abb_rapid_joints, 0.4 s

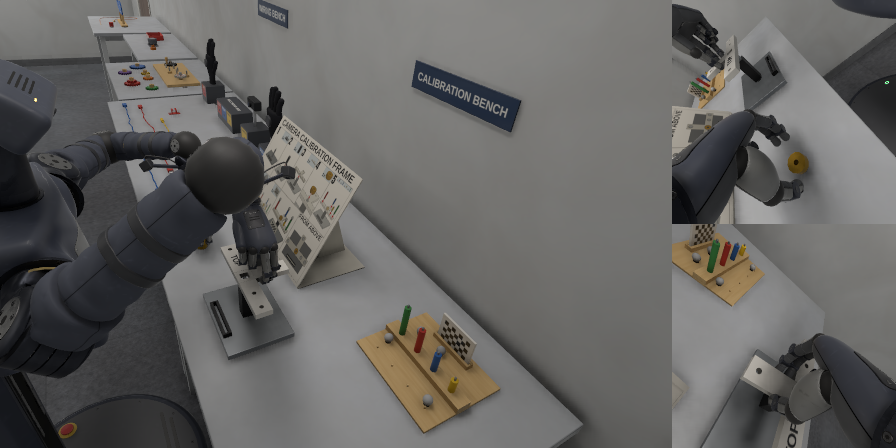R joints 133 12 -121 107 121 -101 165, 420 -114 121, -3 0 -100, -1 -100 0, 27, tips 15 24 124, 24 66 125, 6 67 125, -10 42 57, -22 42 52. L joints 59 67 -50 130 106 -73 -31, 359 173 44, 0 0 -100, -2 100 0, 56, tips 15 -12 124, 24 -82 125, 6 -83 125, -10 -40 66, -21 -39 60. Torso joints 540. Base. Camera 191 -737 683, 44 70 -55, 87 -49 8
T_ROB_R: MoveAbsJ [133.4,12.3,-120.7,106.5,120.9,-100.9,164.6], vmax, fine, tool0;
T_ROB_R: g_MoveTo 27.4;
T_ROB_R: Set_thumb [15.0,24.0,124.3];
T_ROB_R: Set_index [23.8,66.2,125.1];
T_ROB_R: Set_middle [6.4,66.6,125.2];
T_ROB_R: Set_ring [-10.4,42.1,56.6];
T_ROB_R: Set_little [-21.8,41.6,51.6];
T_ROB_L: MoveAbsJ [58.7,67.2,-50.4,130.3,106.0,-72.9,-30.5], vmax, fine, tool0;
T_ROB_L: g_MoveTo 56.0;
T_ROB_L: Set_thumb [15.3,-11.6,124.1];
T_ROB_L: Set_index [23.6,-82.4,125.5];
T_ROB_L: Set_middle [5.8,-82.7,124.9];
T_ROB_L: Set_ring [-9.9,-40.3,65.9];
T_ROB_L: Set_little [-21.5,-39.0,59.8];
Set_torso [540.3];
Set_base [0.0,0.0,0.0];

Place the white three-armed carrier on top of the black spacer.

T_ROB_R: MoveAbsJ [131.8,11.9,-121.5,107.3,119.8,-99.3,165.8], vmax, fine, tool0;
T_ROB_R: g_MoveTo 12.4;
T_ROB_R: Set_thumb [20.0,67.4,104.2];
T_ROB_R: Set_index [20.8,44.3,117.0];
T_ROB_R: Set_middle [5.2,44.6,115.0];
T_ROB_R: Set_ring [-10.5,42.3,56.4];
T_ROB_R: Set_little [-21.1,40.8,52.3];
T_ROB_L: g_MoveTo 56.2;
T_ROB_L: Set_thumb [15.4,-11.3,124.1];
T_ROB_L: Set_index [23.6,-82.6,125.5];
T_ROB_L: Set_middle [5.8,-82.8,124.9];
T_ROB_L: Set_ring [-10.0,-40.2,66.6];
T_ROB_L: Set_little [-21.2,-39.0,59.9];
Set_base [-0.2,0.0,0.0];
